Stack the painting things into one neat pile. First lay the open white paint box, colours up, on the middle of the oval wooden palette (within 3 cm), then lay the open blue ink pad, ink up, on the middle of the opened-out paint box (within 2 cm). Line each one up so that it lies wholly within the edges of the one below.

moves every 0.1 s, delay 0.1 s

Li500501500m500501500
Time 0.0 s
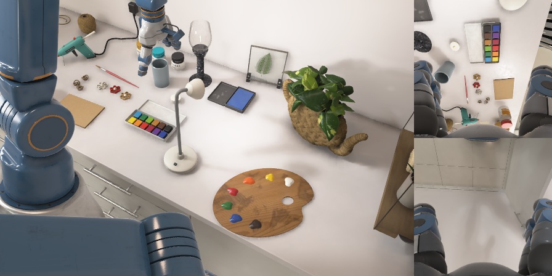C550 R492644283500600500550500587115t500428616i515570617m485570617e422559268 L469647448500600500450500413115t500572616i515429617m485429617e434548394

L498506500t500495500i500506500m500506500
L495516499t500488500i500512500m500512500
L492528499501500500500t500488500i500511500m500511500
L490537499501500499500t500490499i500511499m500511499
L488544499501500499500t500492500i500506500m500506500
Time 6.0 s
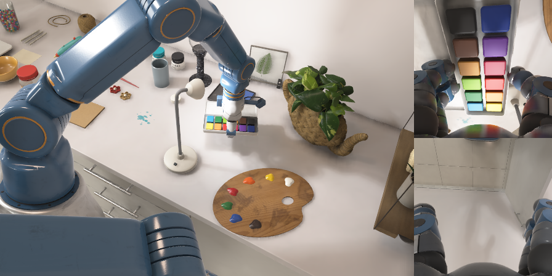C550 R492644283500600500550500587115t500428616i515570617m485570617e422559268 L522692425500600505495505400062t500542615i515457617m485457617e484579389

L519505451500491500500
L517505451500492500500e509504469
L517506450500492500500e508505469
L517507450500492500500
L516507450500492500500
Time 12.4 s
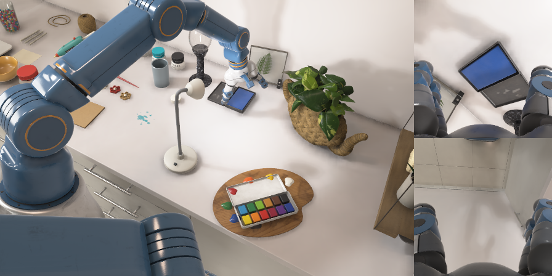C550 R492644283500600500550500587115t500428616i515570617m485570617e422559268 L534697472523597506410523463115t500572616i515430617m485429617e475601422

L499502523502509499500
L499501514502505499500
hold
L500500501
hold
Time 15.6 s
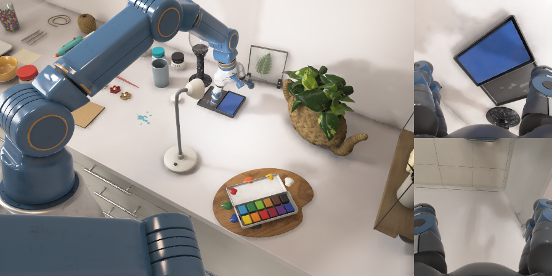C550 R492644283500600500550500587115t500428616i515570617m485570617e422559268 L524702474517598505416517448115t500572616i515430617m485429617e473603424

L498495500497485504500
L498495500497484504500
L498495499497484504500
L498495500498485505500
L498495500498485505500
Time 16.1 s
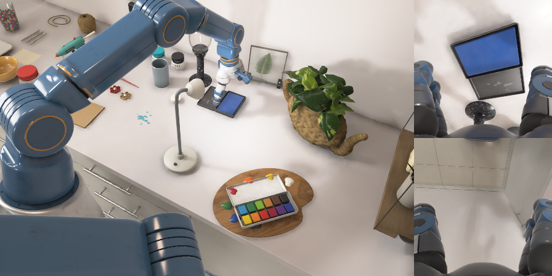C550 R492644283500600500550500587115t500428616i515570617m485570617e422559268 L523699474508600502434507425115t500572616i515430617m485429617e476605422

L497495500498485504500
L498495499499486504500
L499497499499491503500
hold
hold
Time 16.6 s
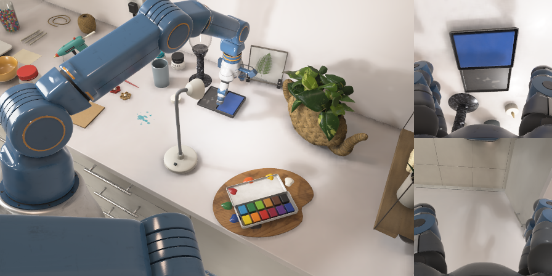C550 R492644283500600500550500587115t500428616i515570617m485570617e422559268 L522697474500600501453501412115t500572616i515430617m485429617e478607420

hold
L499507500
L499516500
L500522500
L500523500
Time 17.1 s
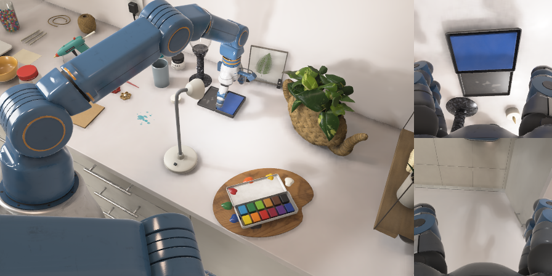C550 R492644283500600500550500587115t500428616i515570617m485570617e422559268 L522702474500600501453501412115t500572616i515430617m485429617e479609421

L499520500
L499515500
L500511500
L500509500
L500505500
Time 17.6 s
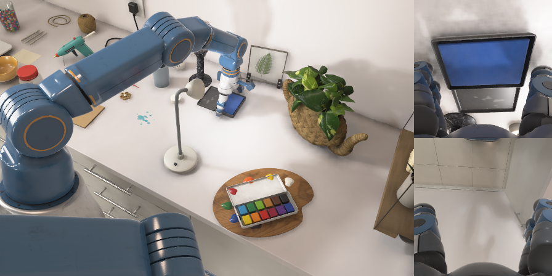C550 R492644283500600500550500587115t500428616i515570617m485570617e422559268 L522711474500600500453501412115t500572616i515430617m485429617e479617422

hold
L499500500
Lt500495500i500506500m500506500
Lt500488500i500512500m500511500
Lt500488500m500512500
Lt500497502i500501501m500501501
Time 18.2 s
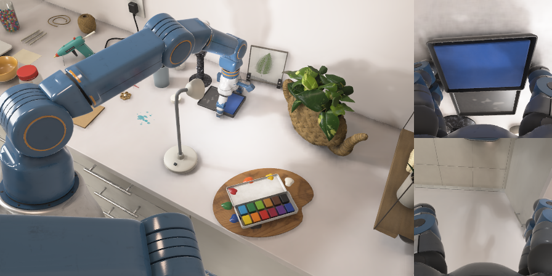C550 R492644283500600500550500587115t500428616i515570617m485570617e422559268 L522712474500600501453501412107t500566616i515437618m485437618e479618422

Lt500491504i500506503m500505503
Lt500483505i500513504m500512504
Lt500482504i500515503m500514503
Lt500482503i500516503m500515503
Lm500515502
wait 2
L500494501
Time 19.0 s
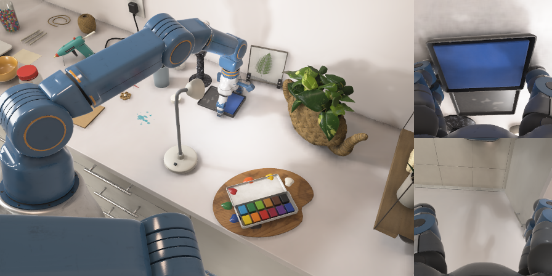C550 R492644283500600500550500587115t500428616i515570617m485570617e422559268 L522712474500600500453501412104t500564617i515437618m485437618e479618422

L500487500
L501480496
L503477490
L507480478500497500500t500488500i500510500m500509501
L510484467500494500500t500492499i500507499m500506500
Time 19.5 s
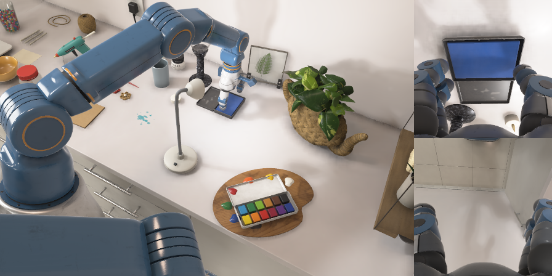C550 R492644283500600500550500587115t500428616i515570617m485570617e422559268 L523703471501600501453501412077t500549620i515450621m485449620e480610420

L511489461500492500500t500512496i500491497m500492497
L506495475500494500500t500511497i500492498m500494498
L502499492t500513496i500490497m500491497
Lt500507498
Lt500506499i500495499m500495499
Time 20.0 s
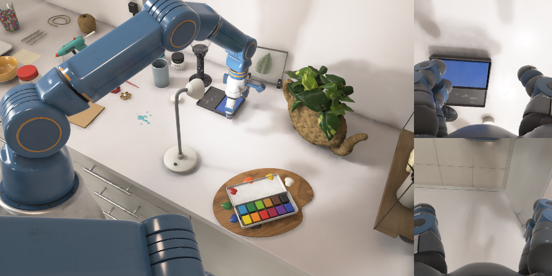C550 R492644283500600500550500587115t500428616i515570617m485570617e422559268 L526700458501600501461501408089t500556617i515445618m485445618e483600412

L497500507500502500500t500509500i500491500m500491500
L494500516500504500500t500513500i500486500m500486500
L491501524500506500500
L489502529500507500500
L491502526500506500500
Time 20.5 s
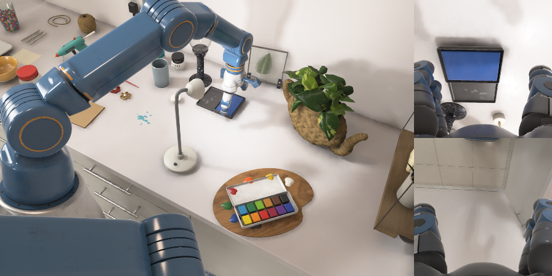C550 R492644283500600500550500587115t500428616i515570617m485570617e422559268 L524700466500600501455501411115t500570616i515430617m485430618e481603416

L493502519500504500500
L496502510500503500500
L499500504
hold
hold
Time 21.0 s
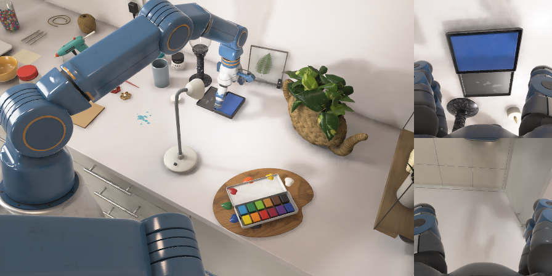C550 R492644283500600500550500587115t500428616i515570617m485570617e422559268 L521701473500600501450501414115t500571616i515429617m485429618e478608421

L499510500
L499519500
L500522500
L500519500
L500515500
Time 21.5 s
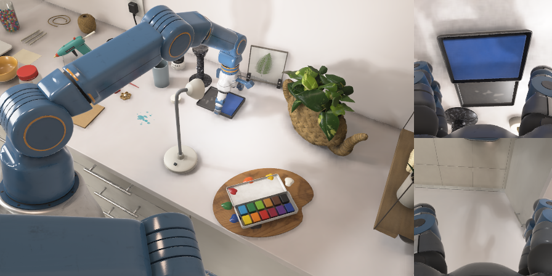C550 R492644283500600500550500587115t500428616i515570617m485570617e422559268 L521709473500600501450501414115t500571616i515429617m485429618e479613421

L500511500
L500506500
L500502500
hold
Lt500499500i500503500m500503500
Lt500492500i500509500m500509500
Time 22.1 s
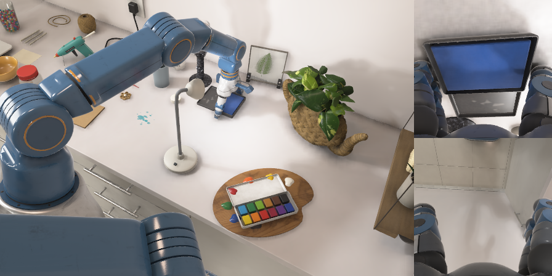C550 R492644283500600500550500587115t500428616i515570617m485570617e422559268 L521713473500600501450501414115t500572616i515429617m485429618e479618422

Lt500488500i500512500m500512500
Lt500490500i500508500m500508500
Lt500494503i500502502m500501502
Lt500487506i500509504m500508504
Lt500480506i500516505m500515505
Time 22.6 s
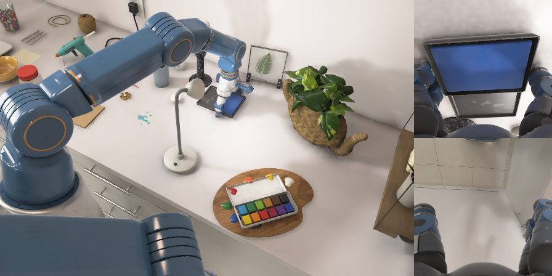C550 R492644283500600500550500587115t500428616i515570617m485570617e422559268 L521713473500600501450501414107t500565616i515436617m485436618e479617422

Lt500481505i500517504m500516504
Lt500480503i500518503m500517503
hold
hold
L499501500
hold
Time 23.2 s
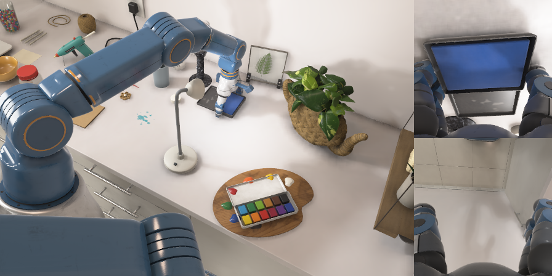C550 R492644283500600500550500587115t500428616i515570617m485570617e422559268 L521712473500600500450500414105t500564618i515436619m485437619e479617422

L500500500
hold
hold
L500497500
L500493500
L500490501
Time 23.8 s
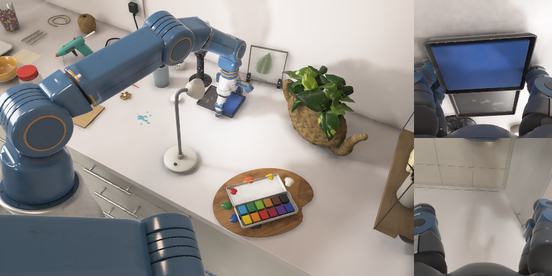C550 R492644283500600500550500587115t500428616i515570617m485570617e422559268 L521712473500600501450501414105t500564618i515436619m485437619e479617422

L500490500
L501486497
L502483492
L505482481500498500500
L508483470500495500500
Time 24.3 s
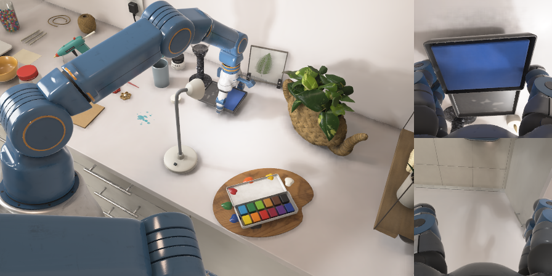C550 R492644283500600500550500587115t500428616i515570617m485570617e422559268 L522704470501600501450501413105t500564618i515436619m485437619e479610420

L512487460500491500500
L513491454499489500500
L513494451499488501500
L513496450500487501500
L513497450500487500500
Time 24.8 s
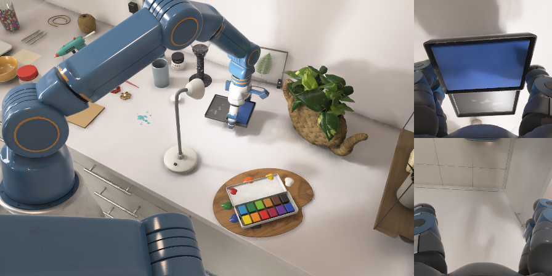C550 R492644283500600500550500587115t500428616i515570617m485570617e422559268 L529699446500600501468501405105t500564618i515436619m485437619e484596408

L512497450500488500500
L512497451500488500500
L513499451499488500500
L513500451499488500500
L513500450500487501500
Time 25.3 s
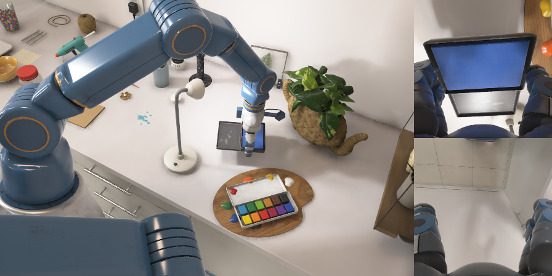C550 R492644283500600500550500587115t500428616i515570617m485570617e422559268 L536698419501600500491500400105t500564618i515436619m485437619e489589391

L513500450500487501500
L513500450500488500500
L513500451500488500500
L513500452500488500500
L511501457500489500500
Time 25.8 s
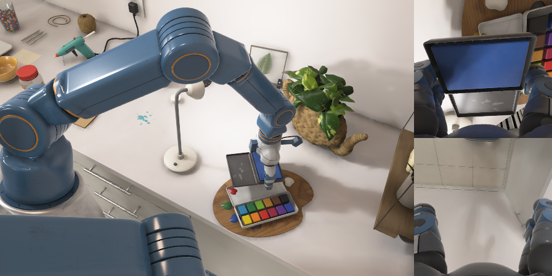C550 R492644283500600500550500587115t500428616i515570617m485570617e422559268 L543698391500600500516500401105t500564618i515436619m485437619e493588372

L509500464500491500500
L507500473500494500500
L505500482500496500500
L502499491
hold
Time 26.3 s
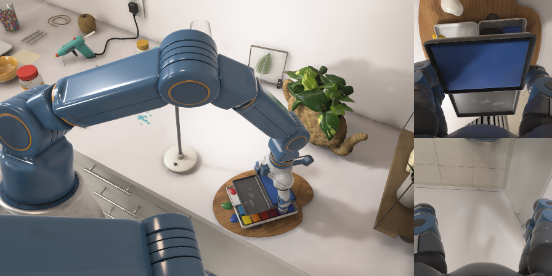C550 R492644283500600500550500587115t500428616i515570617m485570617e422559268 L547699375500600501529501404105t500564618i515436619m485437619e494590360

hold
hold
L500508500
L501516500
L500516500501501500500
L500512501
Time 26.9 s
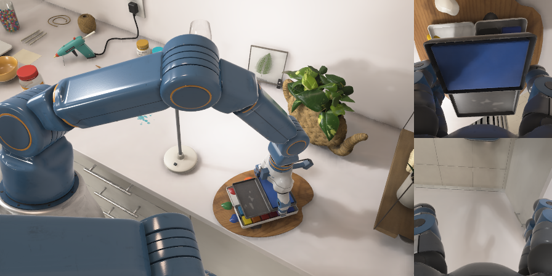C550 R492644283500600500550500587115t500428616i515570617m485570617e422559268 L548702375500600500529501404105t500564618i515436619m485437619e496593360

L499509500
L499507500
L500504500
hold
hold
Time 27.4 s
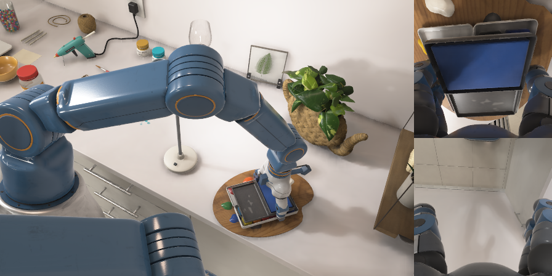C550 R492644283500600500550500587115t500428616i515570617m485570617e422559268 L548707375500600501528501404105t500564618i515436619m485437619e497597359

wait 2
Lt500486502i500514502m500513502
Lt500495501i500505501m500504501
Lt500501500i500499500m500499500
hold
Li500498501m500498501
Lt500500501
hold
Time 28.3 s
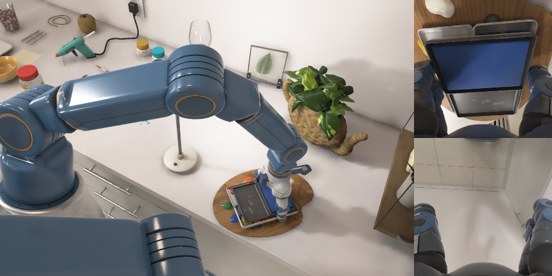C550 R492644283500600500550500587115t500428616i515570617m485570617e422559268 L548707375500600501528501404109t500566617i515434618m485434619e497596359

hold
Lm500502500
L500494500m500503500
L499486500
L496476500t500500501
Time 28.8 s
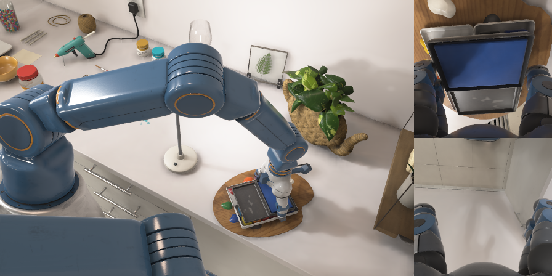C550 R492644283500600500550500587115t500428616i515570617m485570617e422559268 L548705375500600501528501404110t500567618i515434619m485435620e497596359

L491469500t500502499i500499499m500498499
L481463499t500504499i500497499m500496499
L473460498t500504498m500495498
L470463498i500497499
L470469498t500502499m500497499
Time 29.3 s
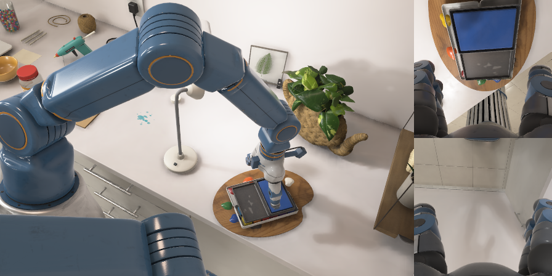C550 R492644283500600500550500587115t500428616i515570617m485570617e422559268 L539687374500600501528501404115t500570617i515431618m485432618e488579359

L476477498i500499499
L483485499
L491492500
hold
hold
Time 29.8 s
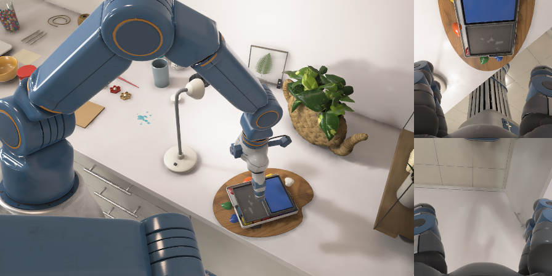C550 R492644283500600500550500587115t500428616i515570617m485570617e422559268 L529677373500600501528501404115t500572616i515430618m485429617e478566360

hold
hold
hold
hold
hold
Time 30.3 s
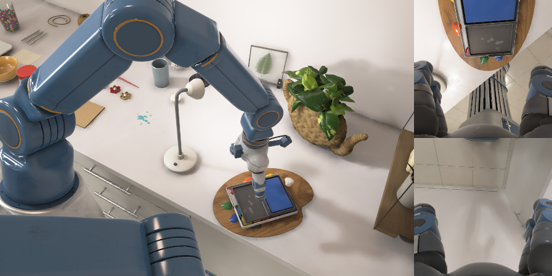C550 R492644283500600500550500587115t500428616i515570617m485570617e422559268 L529677373500600501528501404115t500572616i515430617m485430618e478566359

hold
hold
hold
hold
hold
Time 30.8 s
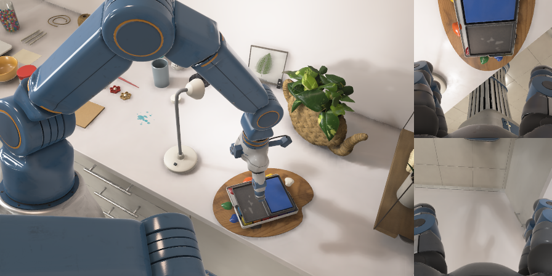C550 R492644283500600500550500587115t500428616i515570617m485570617e422559268 L529678373500600501528501404115t500572616i515430617m485430618e478566359

done
